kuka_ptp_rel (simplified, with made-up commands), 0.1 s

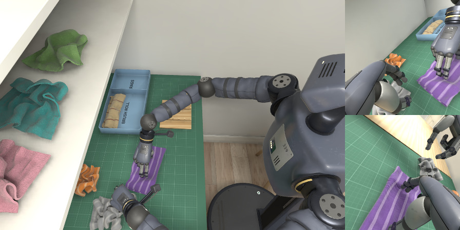R joints 63 28 -75 69 95 -56 -49, 598 -78 811, 0 0 -100, 21 98 0, 85, tips 15 -4 125, 24 97 126, 6 96 126, -10 40 66, -21 39 59. L joints 84 38 -103 79 103 -25 1, 648 96 894, -1 -31 -95, -81 56 -17, 29, tips 15 -25 124, 23 -69 125, 7 -69 125, -10 -40 66, -22 -39 59. Torso joints 679. Base. Camera 463 447 1840, 3 -63 -78, -100 -4 0

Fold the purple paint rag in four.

R: PTP_REL {A1 -0.28, A2 -0.07, A3 0.03, A4 -0.24, A5 -0.03, A6 0.16, A7 -0.30}
L: GRIP(29.7)
